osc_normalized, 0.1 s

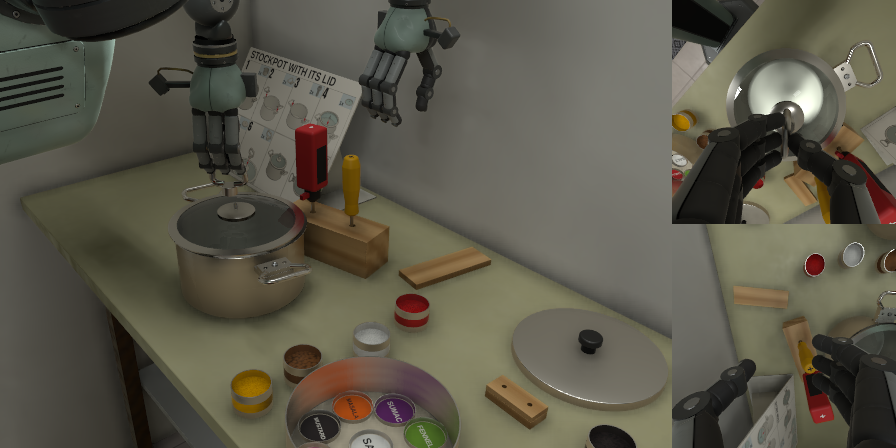R 603 -107 288, 0 0 -100, -99 15 0, 58, tips 0 -39 145, 23 37 146, 0 37 146, -23 37 146. L 384 52 221, 1 -1 -100, 81 59 0, 4, tips 0 13 145, 23 -8 147, 0 -9 147, -23 -8 147. Base. Camera -158 -659 588, 65 59 -47, 67 -74 0

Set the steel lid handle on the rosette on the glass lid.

[0.000, 0.000, 0.000, 0.000, 0.000, 0.000, 0.08, 0.000, 0.000, 0.000, 0.000, 0.000, 0.000, 0.000, 0.000, 0.000, 0.000, 0.000, 0.000, -0.003, 0.003, -0.006, 0.000, 0.000, 0.000, 1.00, 0.000, 0.000, 0.000, 0.000, 0.000, 0.000, 0.000, 0.000, 0.000, 0.000, 0.000, 0.000, 0.000, 0.000, 0.000]
